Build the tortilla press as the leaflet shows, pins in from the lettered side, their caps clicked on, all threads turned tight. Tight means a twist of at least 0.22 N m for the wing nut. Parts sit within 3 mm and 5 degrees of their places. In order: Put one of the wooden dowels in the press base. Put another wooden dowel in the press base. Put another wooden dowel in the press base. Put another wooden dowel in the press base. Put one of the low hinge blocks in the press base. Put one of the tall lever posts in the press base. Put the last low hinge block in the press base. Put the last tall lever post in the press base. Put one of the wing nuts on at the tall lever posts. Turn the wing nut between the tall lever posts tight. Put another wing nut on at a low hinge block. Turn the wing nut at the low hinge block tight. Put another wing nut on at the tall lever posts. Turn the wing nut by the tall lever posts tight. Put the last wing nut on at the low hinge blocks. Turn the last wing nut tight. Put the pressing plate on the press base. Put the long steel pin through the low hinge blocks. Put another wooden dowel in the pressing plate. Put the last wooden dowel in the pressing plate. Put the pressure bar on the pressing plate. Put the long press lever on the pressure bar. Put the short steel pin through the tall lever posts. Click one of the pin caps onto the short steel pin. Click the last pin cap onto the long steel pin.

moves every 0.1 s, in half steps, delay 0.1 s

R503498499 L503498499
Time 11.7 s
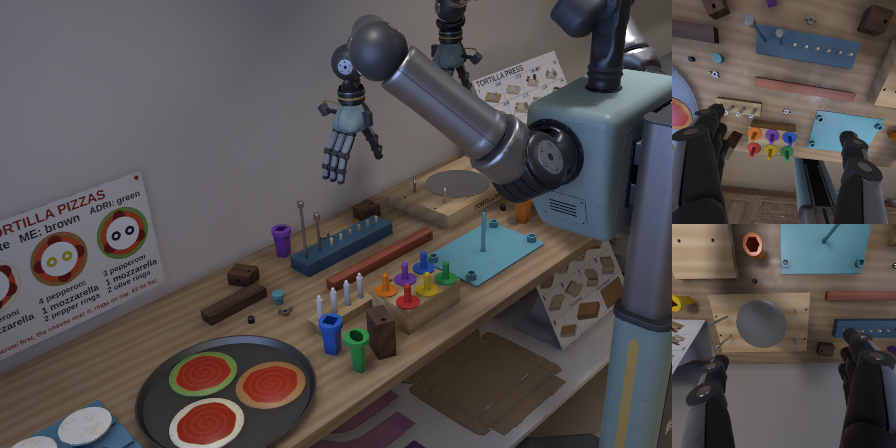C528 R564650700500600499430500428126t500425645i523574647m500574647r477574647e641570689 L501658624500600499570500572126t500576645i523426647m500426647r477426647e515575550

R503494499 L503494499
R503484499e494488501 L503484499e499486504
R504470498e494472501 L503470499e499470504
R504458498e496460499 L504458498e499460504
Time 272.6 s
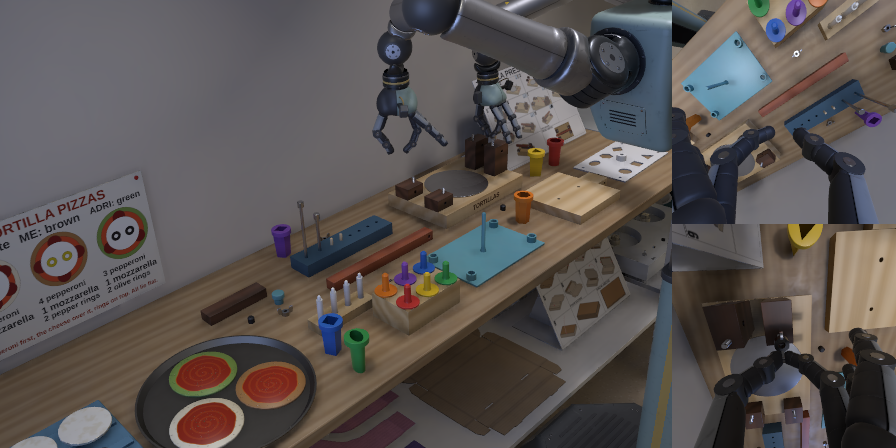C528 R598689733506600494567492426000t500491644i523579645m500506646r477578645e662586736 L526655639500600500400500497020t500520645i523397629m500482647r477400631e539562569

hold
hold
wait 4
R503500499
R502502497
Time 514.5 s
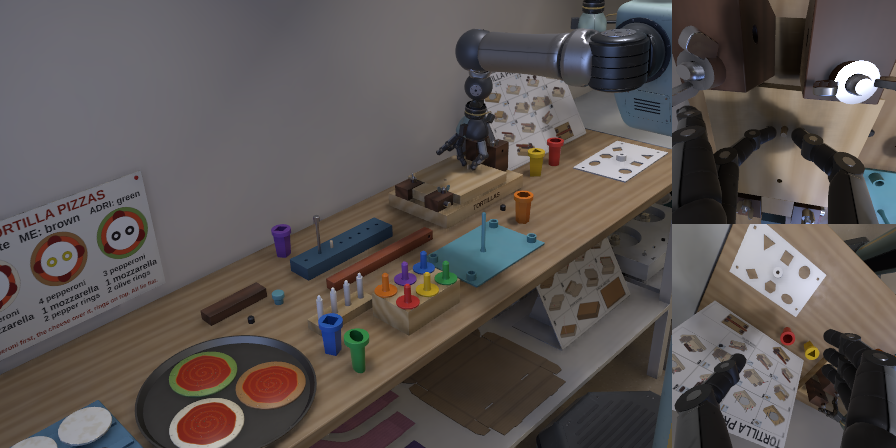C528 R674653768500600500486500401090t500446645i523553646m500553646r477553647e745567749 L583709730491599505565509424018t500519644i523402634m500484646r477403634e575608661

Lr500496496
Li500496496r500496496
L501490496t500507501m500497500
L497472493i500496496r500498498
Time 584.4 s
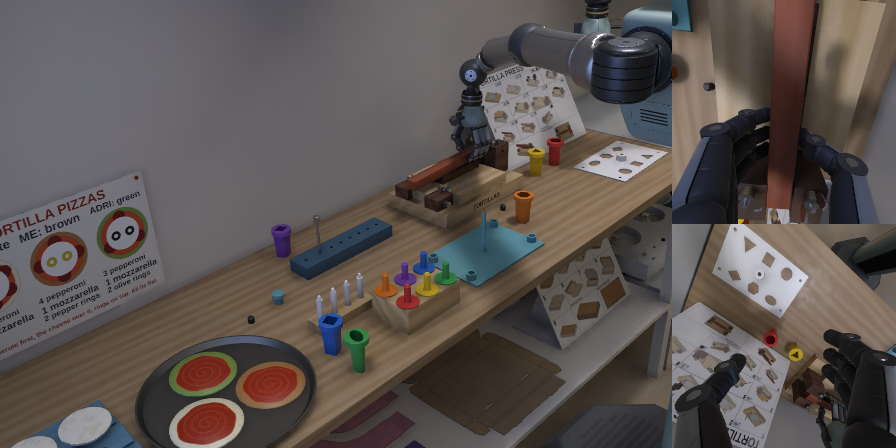C528 R672653753500600500486500401090t500446645i523553646m500553646r477553647e743568735 L583702731495600493432502574024t500521644i523479646m500480646r477480646e606608664

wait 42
L502496489 B500499500
L498496484 B501497500
L495496479 B502494500
L491498474 B503491500
L489498473 B503488500
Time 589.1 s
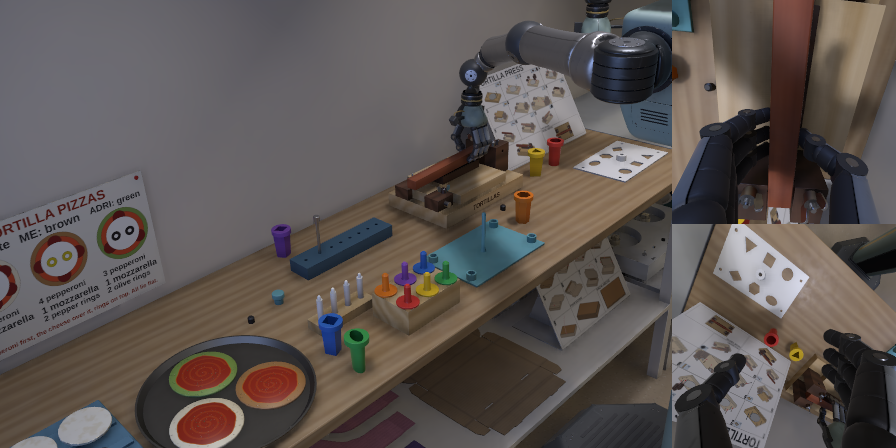C528 R673653755500600500486500401090t500446645i523553646m500553646r477553647e744568737 L583702731495600493432502573024t500521644i523479646m500480646r477480646e603605665

L489496471 B504487500
L490496469 B504487500
L490498472500500500500 B503488500
L491498474 B503490500
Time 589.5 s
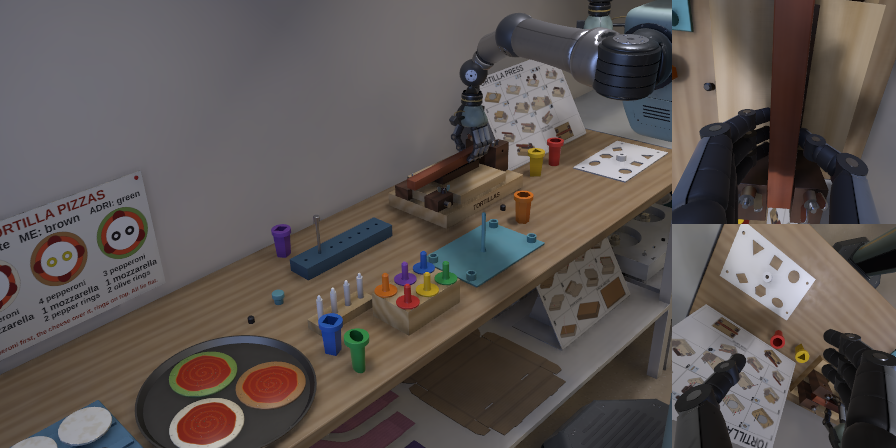C528 R676653760500600500486500401090t500446645i523553646m500553646r477553647e747568742 L583703731495600493432502573024t500521644i523479646m500480646r477480646e597601666

L493496478 B502493500
B501496499
L500496490
hold
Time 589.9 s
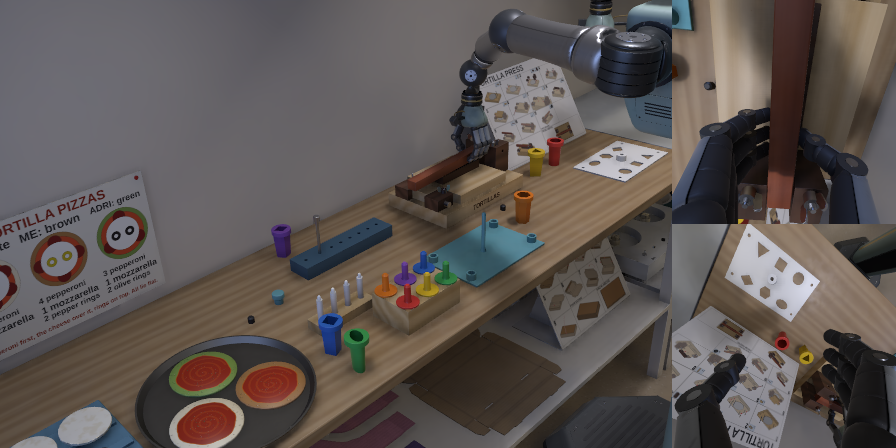C528 R678653762500600500486500401090t500446645i523553646m500553646r477553647e748568744 L583702731495600493432502573024t500521644i523479646m500480646r477480646e596600666

hold
hold
hold
L504498498
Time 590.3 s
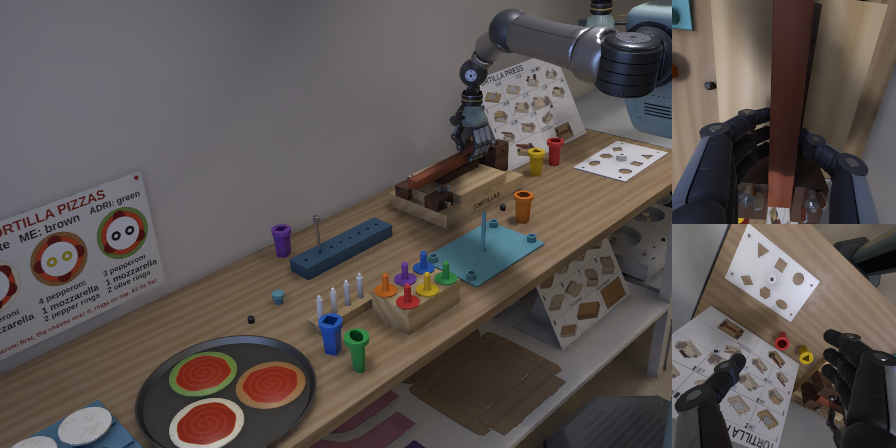C528 R678653762500600500486500401090t500446645i523553646m500553646r477553647e748568744 L583702731495600493432502573024t500521644i523479646m500480646r477480646e596600667

L504498501499502502500
L504498501e524524514
L504500501499504502500
L506502499
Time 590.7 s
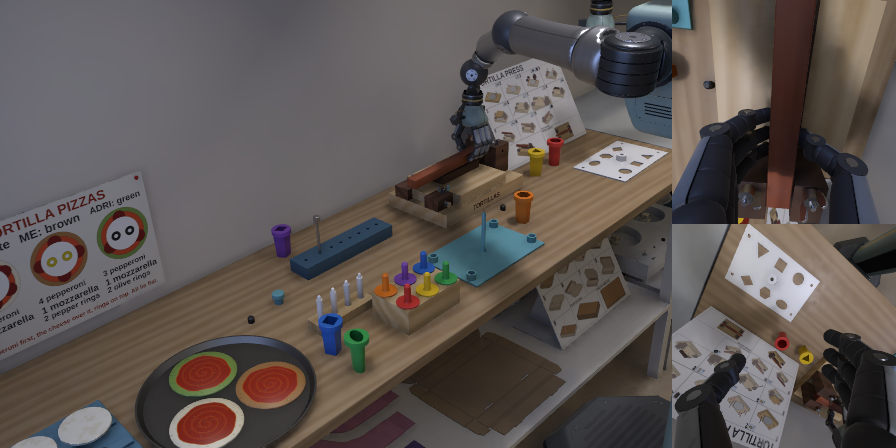C528 R678653762500600500486500401090t500446645i523553646m500553646r477553647e748568744 L584703732495600492432502573024t500521644i523479646m500480646r477480646e599603668

L506500499499502502500
hold
hold
hold
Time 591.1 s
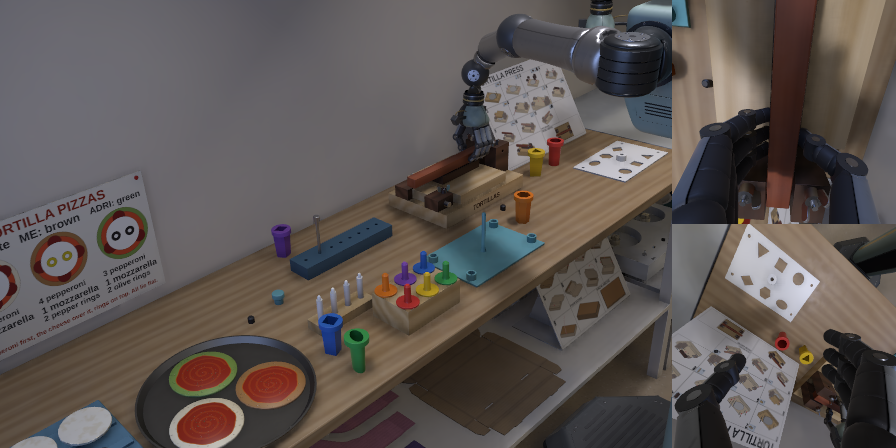C528 R678653762500600500486500401090t500446645i523553646m500553646r477553647e748568744 L584703733494599492433502574024t500521644i523479646m500479646r477479646e600604669

L499496494
hold
hold
hold
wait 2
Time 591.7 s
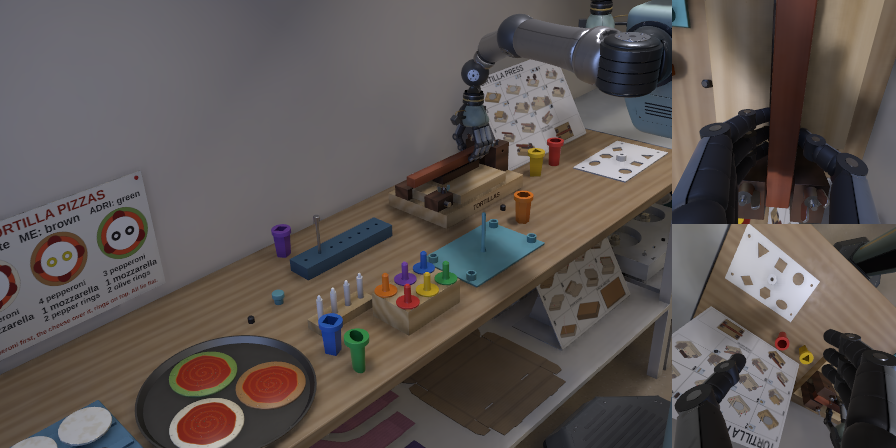C528 R678653762500600500486500401090t500446645i523553646m500553646r477553647e748568744 L584703733494599492433502574024t500521644i523479646m500479646r477479647e601604669

L501498496
hold
hold
L500496493499500502500
hold
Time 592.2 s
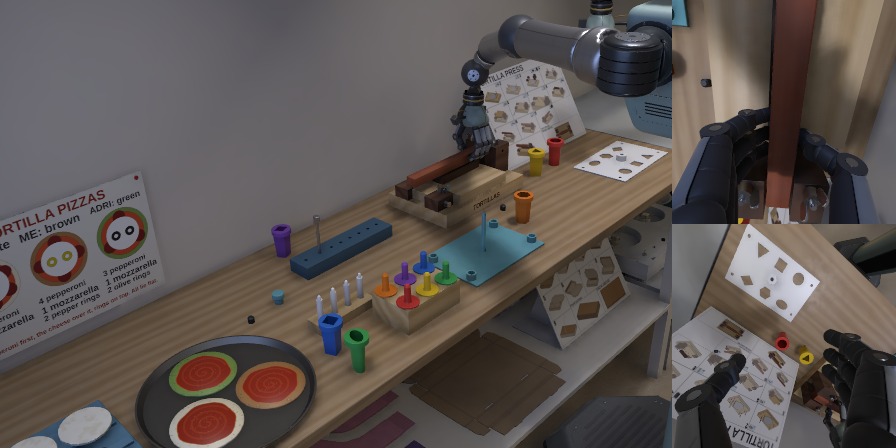C528 R678653762500600500486500401090t500446645i523553646m500553646r477553647e748568744 L584703734494599492433502574024t500521644i523479646m500479646r477479647e602604669

hold
hold
L500498490
hold
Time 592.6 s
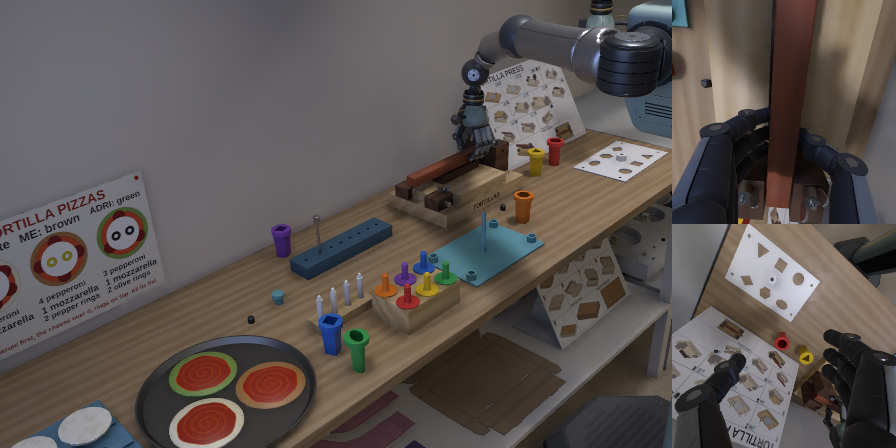C528 R678653762500600500486500401090t500446645i523553646m500553646r477553647e748568744 L584703733494599491433502575024t500521644i523479646m500479646r477479647e601604669

hold
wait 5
L500498493500500500500t500486495i500508497m500507498r500506498
Lt500499500i500501500m500501500r500501500
Lt500501500i500499500m500499500r500499500
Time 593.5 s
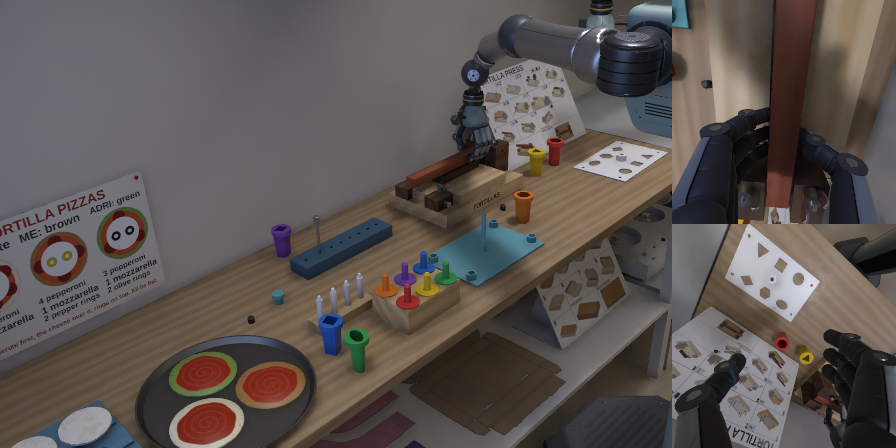C528 R678653762500600500486500401090t500446645i523553646m500553646r477553647e748568744 L584703733494599491433503574025t500521644i523479646m500479647r477479647e601604669

hold
Lt500500499i500499500m500499500r500499500
Li500499500m500499500r500499500
Lt500504500i500495500m500495500r500495500
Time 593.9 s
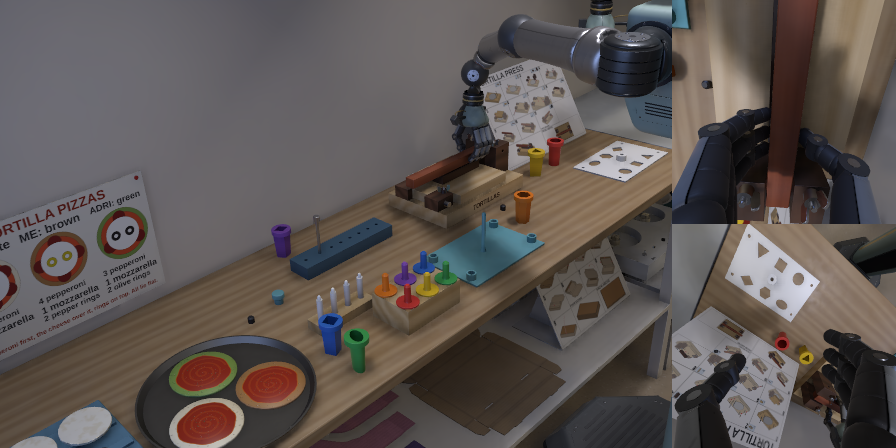C528 R678653762500600500486500401090t500446645i523553646m500553646r477553647e748568744 L584703733494599491433503575029t500524644i523478647m500477647r477477647e601604669

Lt500509500i500493500m500493500r500493500
hold
Lt500505501i500496500
hold
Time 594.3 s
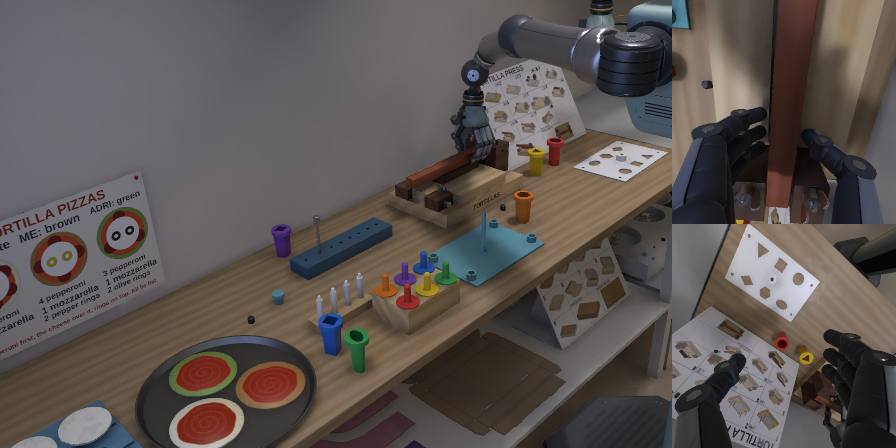C528 R678653762500600500486500401090t500446645i523553646m500553646r477553647e748568744 L584703733494599491433503574043t500532645i523471647m500471647r477470647e601604669

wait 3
Lt500502501i500496501m500497501r500496501
Lt500513504i500483502m500487503r500483502
Lt500525504i500455498m500472503r500458500
Lt500535500i500441488m500463499r500444490
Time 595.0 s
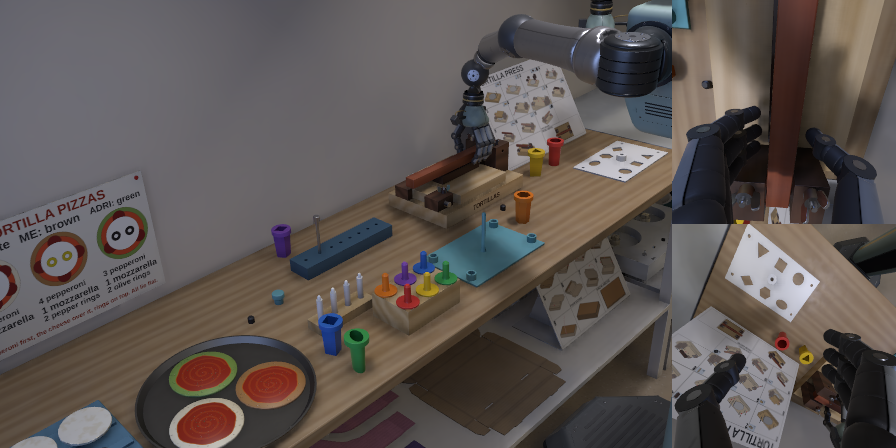C528 R678653762500600500486500401090t500446645i523553646m500553646r477553647e748568744 L584703733494599491433503574067t500542649i523451649m500457650r477452650e601604669

Lt500531497i500448481m500469496r500453485
Lt500521496i500474487r500473486
Lt500512497i500489492m500492498r500487491
Lt500508498i500494496r500490493
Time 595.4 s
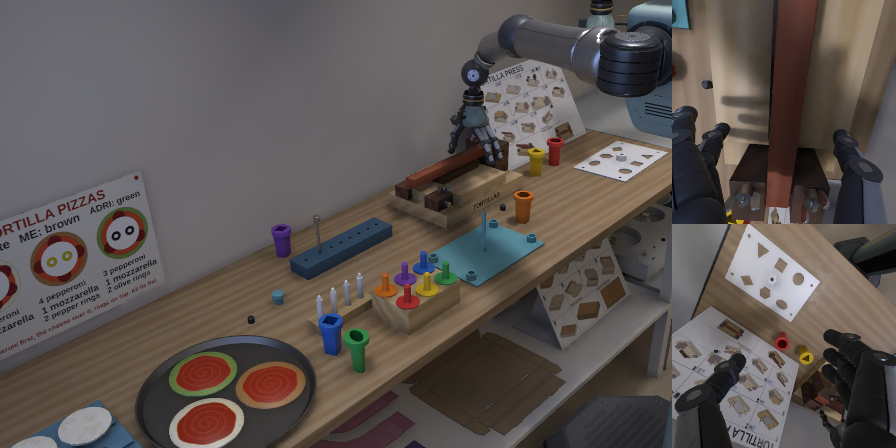C528 R678653762500600500486500401090t500446645i523553646m500553646r477553647e748568744 L584703733494599491433503574126t500571646i523403634m500427647r477406635e601604669

Lt500504499r500494496
L502492494t500498499i500496497m500505500r500495496
L500480493t500492500m500508500
L498472492t500490500m500510500
